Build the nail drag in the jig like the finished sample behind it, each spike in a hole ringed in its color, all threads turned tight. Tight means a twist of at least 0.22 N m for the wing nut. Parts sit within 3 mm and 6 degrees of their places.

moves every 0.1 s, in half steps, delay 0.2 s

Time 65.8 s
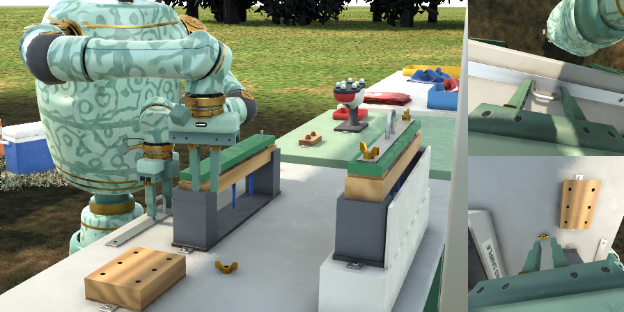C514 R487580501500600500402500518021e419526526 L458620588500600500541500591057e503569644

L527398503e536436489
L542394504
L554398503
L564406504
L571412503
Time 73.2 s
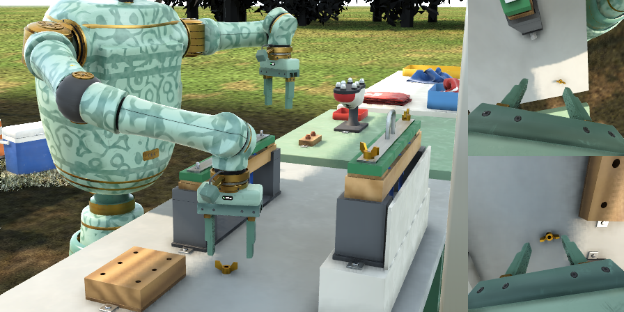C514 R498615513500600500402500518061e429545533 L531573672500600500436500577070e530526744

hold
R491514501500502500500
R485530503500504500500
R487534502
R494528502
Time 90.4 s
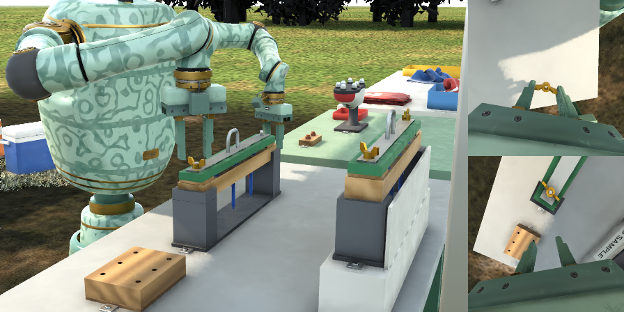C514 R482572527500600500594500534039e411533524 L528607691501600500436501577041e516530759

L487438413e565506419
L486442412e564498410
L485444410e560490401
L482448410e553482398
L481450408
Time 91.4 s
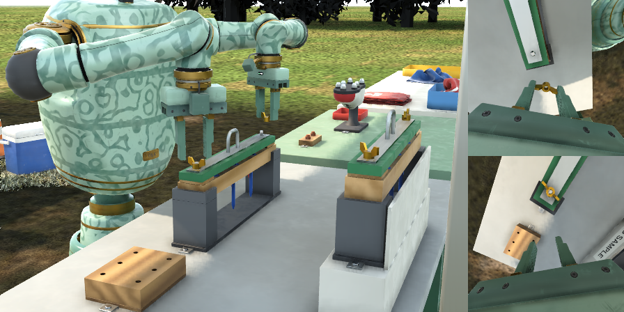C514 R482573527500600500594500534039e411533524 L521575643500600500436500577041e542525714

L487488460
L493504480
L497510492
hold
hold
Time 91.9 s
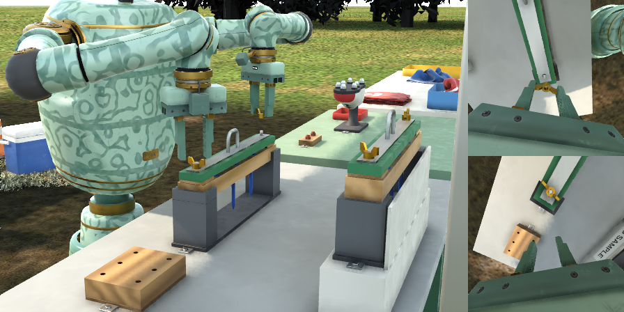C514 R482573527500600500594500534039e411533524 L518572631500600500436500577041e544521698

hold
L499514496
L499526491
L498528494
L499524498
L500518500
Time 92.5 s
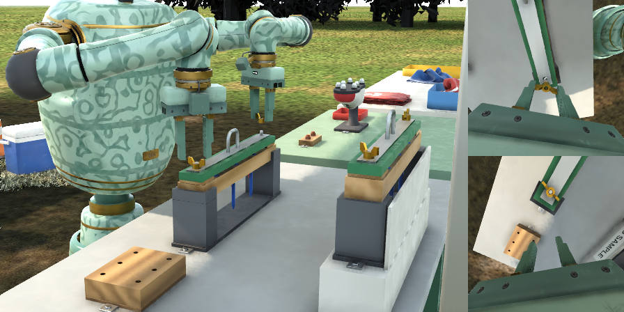C514 R482572527500600500594500534039e411533524 L518574630500600499436500577041e544523697

L498514501
L498514501
L500516503
L501516502
L500506500500508500500
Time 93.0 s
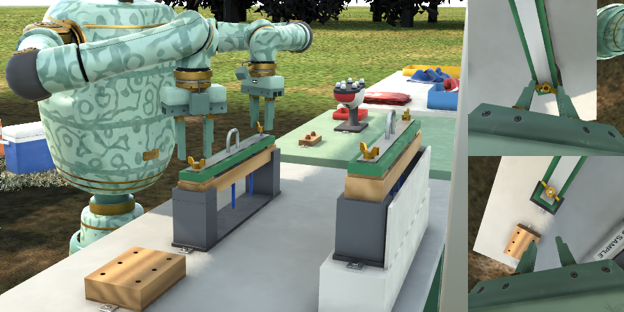C514 R482572527500600500594500534039e411533524 L518579629500600499436501577041e544527697

L500502500500544500500
L500502500500584500500e498532497
L500502500500604500500
L500502500500608500500
L499502498500610500500
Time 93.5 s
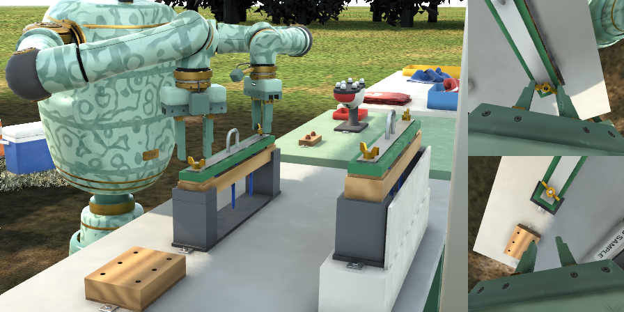C514 R482573527500600500594500534039e411533524 L518581629500600500462500592041e544530697

L499502498500610500500
L499502498499610498500e494540492
L500502500499602498500
L500502500500566500500
L500502500500526500500
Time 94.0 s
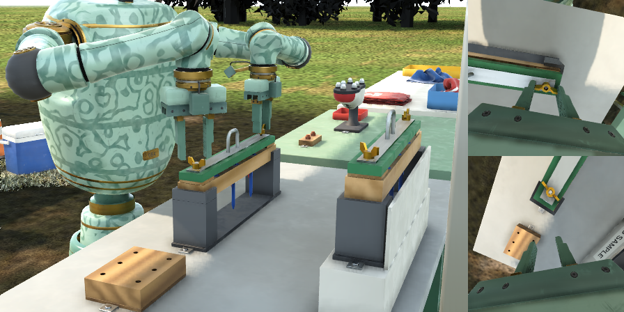C514 R482573527500600500594500534039e411533524 L518581629499600501555500583041e543539695

hold
hold
L500502500500500500513
hold
hold
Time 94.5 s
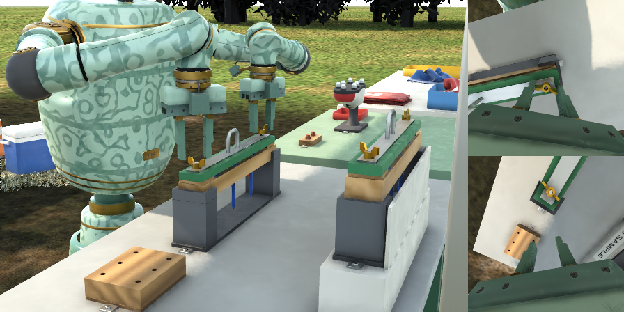C514 R482572527500600500594500534039e411533524 L517581629500600501577500564041e542541695

hold
L498498504
L490492524499500498500
L488486548
L520488559499498498500
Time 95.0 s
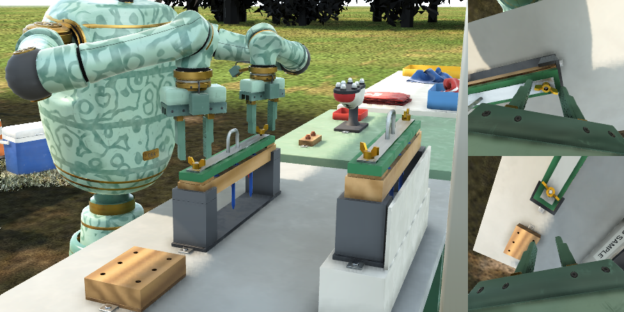C514 R482573527500600500594500534039e411533524 L518582629499600501577500564054e542542695

L558496550500496500500
L569500510500494500500
L557500467500492500500
L524498441500492500500
L491498440502492499500
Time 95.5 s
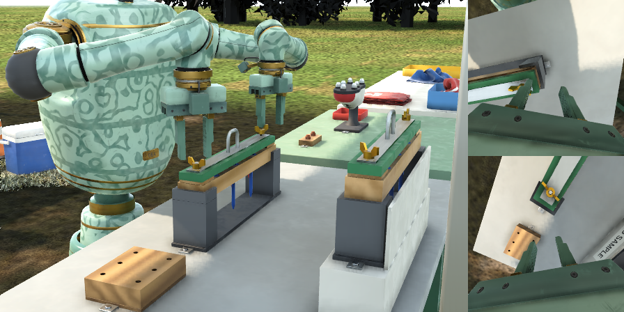C514 R482572527500600500594500534039e411533524 L525580640500600500575500566054e542540708

L455500471499492498500e500502458
L435500505499490498500
L441500542500490500500
L464500563500492500500
L501500560498492501500
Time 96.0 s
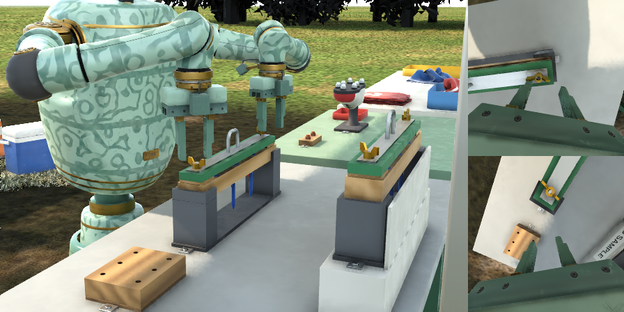C514 R482573527500600500594500534039e411533524 L522580630501600500570500572054e543540698

L536500540501492502500
L557500501501492502500
L560500467500492500500
L535500446500492500500
L501498443502492499500
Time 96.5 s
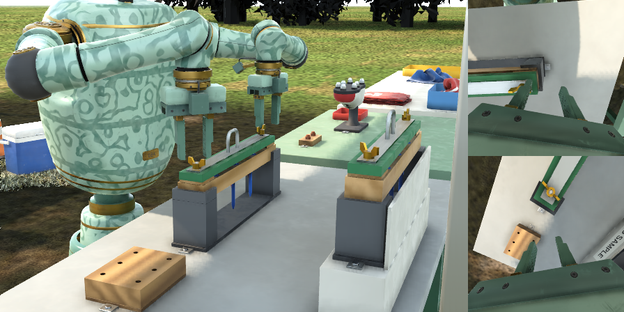C514 R482572527500600500594500534039e411533524 L523580640500600500564500577054e542539709

L460498465500492497500
L435498495499490498500
L436500531498490501500e499498513
L453500555498492501500e499500540
L492500562500492500500e497500558
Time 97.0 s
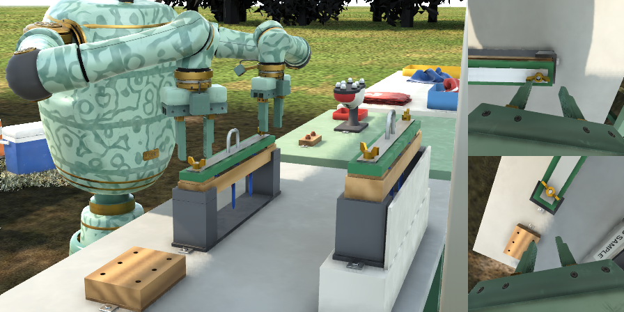C514 R482573527500600500594500534039e411533524 L523580631501600501559499581053e543538698

L531500547500492500500
L557500511501492502500
L564500476501492502500
L543498450502492499500
L508500443500492497500
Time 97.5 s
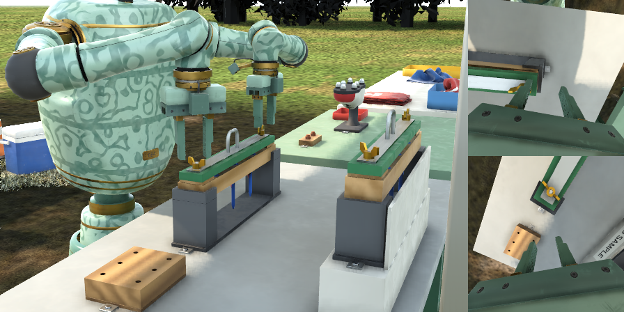C514 R482572527500600500594500534039e411533524 L522580641500600500552500586054e542538709

L467500460499492498500
L438500485499492498500
L432498522500492500500
L444500549500492500500
R498498501 L483500559498492501500
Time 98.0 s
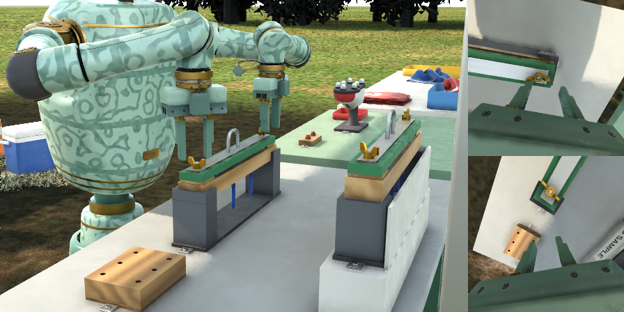C514 R482573527500600500594500534039e411533524 L523581632500600500546499589053e543537699

L523500550500492503500
L556500519501492502500
L568500488502490499500
L550500460502490499500e503510473
L518500446500492500500
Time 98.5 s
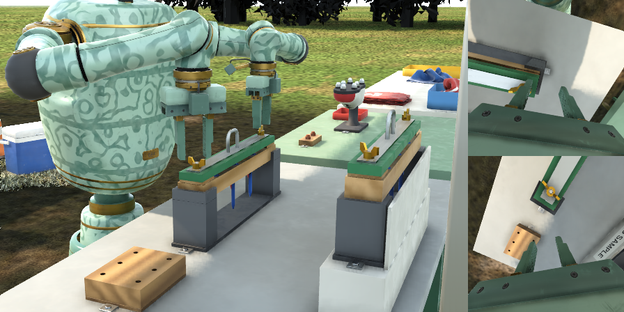C514 R482572527500600500594500534039e411533524 L520581642500600500539500592054e542536709

L472500454500492500500
L441498476499490498500
L432498512499492498500
L447500533500492500500
L483508504
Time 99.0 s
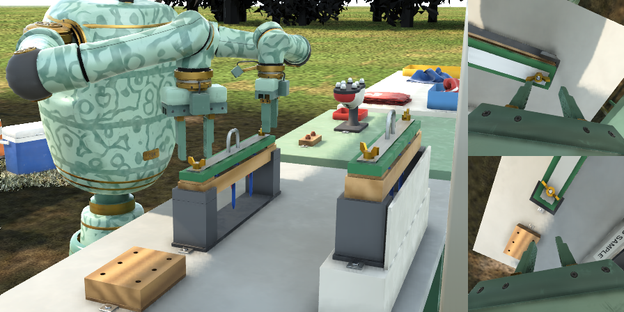C514 R482573527500600500594500534039e411533524 L521581632500600501531499595054e543536700

L515512462
L520510459
L509504481
hold
hold
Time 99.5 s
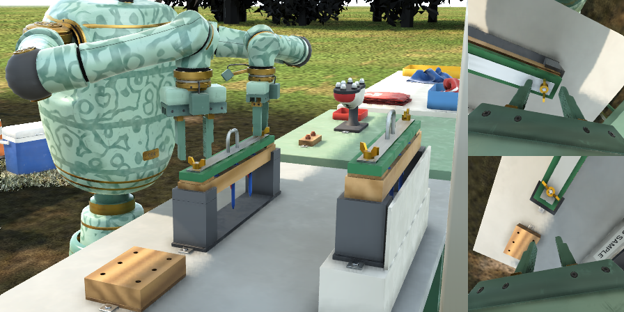C514 R482573527500600500594500534039e411533524 L517583630500600501527499596054e543537696

L500500500497500500460
L500500500499500498460
L498498501500500500460
L498498501500500500484
L498498501500508500500
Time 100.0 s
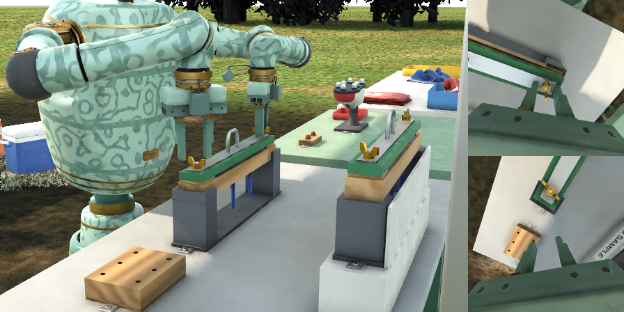C514 R482573527500600500594500534039e411533524 L517583629500600500527500596016e543537696

L498498501500544500500
L500498500500582500500
L500498500500602500500e494536495
L498498501499606498500
L498498501497606500500
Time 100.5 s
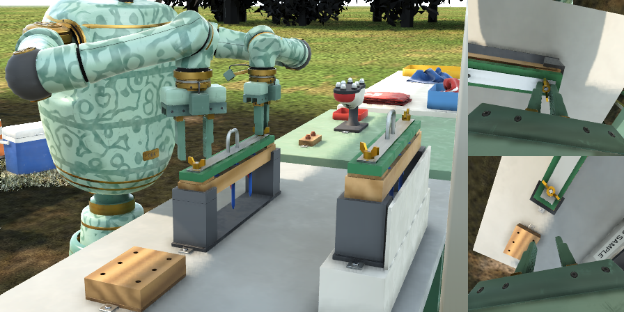C514 R482573527500600500594500534039e411533524 L517583629500600501555499584015e543539696

L498498501500608500500
L498498501500608500500
L498498501500602500500
L498498501500576500500
L497498500500546500500e500498500
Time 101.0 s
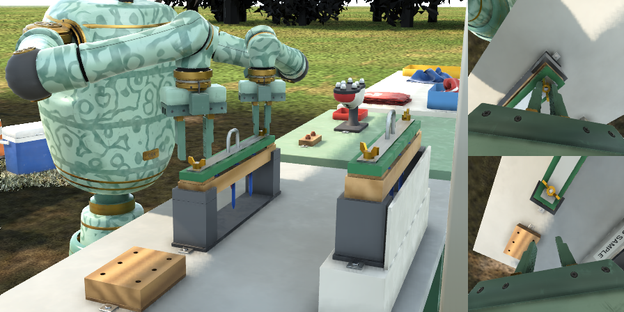C514 R482573527500600500594500534039e411533524 L517583629500600500600500503015e541548694

L497498500500522500500
L497498500500510500500
hold
hold
L497498500500504500522
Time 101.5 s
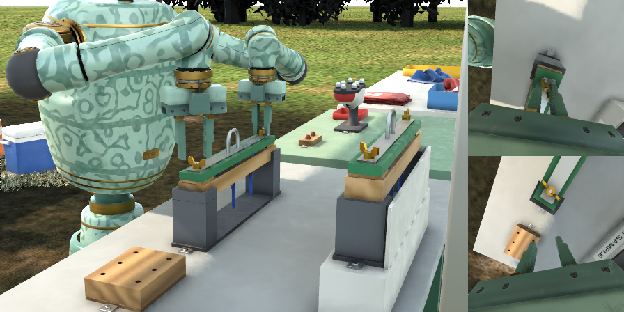C514 R482573527500600500594500534039e411533524 L517583630500600500594500466016e540549694

hold
hold
hold
L500496503
L500474503
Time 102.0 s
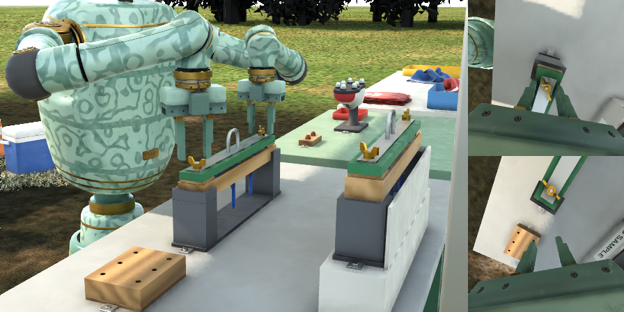C514 R482573527500600500594500534039e411533524 L517583629500600500594500465038e540549694

L501450504
L506430515e516424513
L513420532
L523424553e509420557
L526436565e501432570
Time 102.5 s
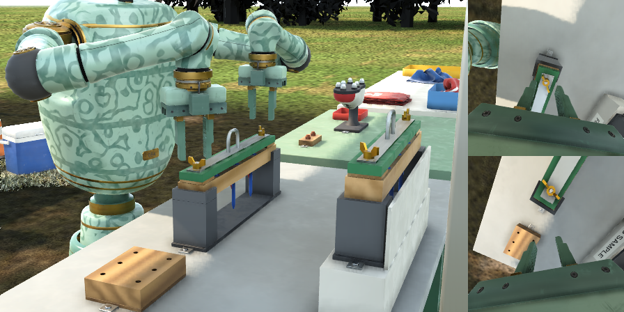C514 R482573527500600500594500534039e411533524 L518572631500600500594500465038e542540695

L526456560
L521472547
L511488526
hold
hold
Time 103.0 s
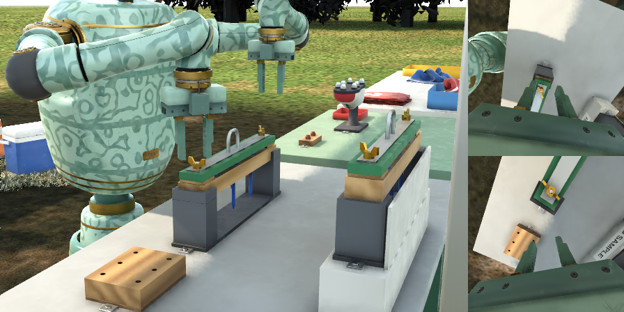C514 R482572527500600500594500534039e411533524 L524559644500600500594500465038e543526711

hold
hold
hold
hold
hold
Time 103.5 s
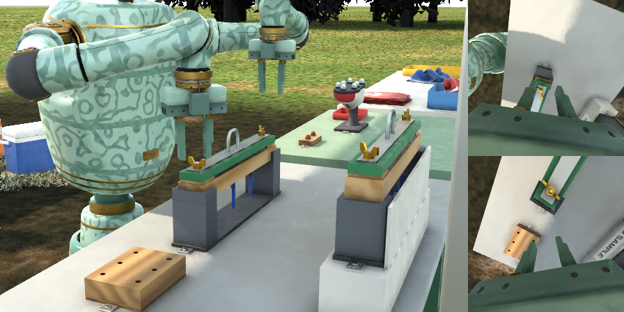C514 R482573527500600500594500534039e411533524 L524559645500600500594500465038e543526712

hold
hold
hold
hold
hold
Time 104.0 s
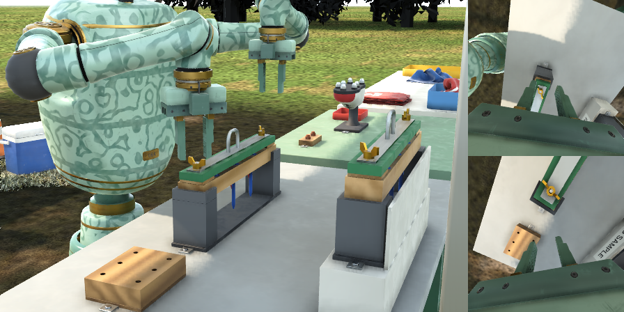C514 R482573527500600500594500534039e411533524 L524559645500600500594500465038e543526712

done
